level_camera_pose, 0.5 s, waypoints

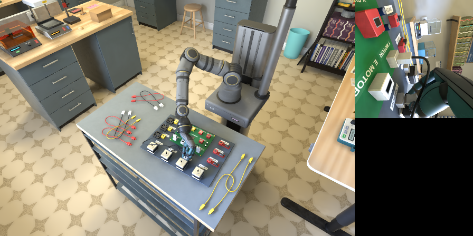R -3 865 549, -33 77 -55, 61 -27 -74, 0, tips 2 33 102, 14 53 106, 6 38 53. Base. Camera 1758, -4 73 68, 100 5 0
R499716387467577445561473426000t500500500i500500500m500500500 B500500500

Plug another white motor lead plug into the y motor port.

R498716387468579448575488435000t514529485i506464479
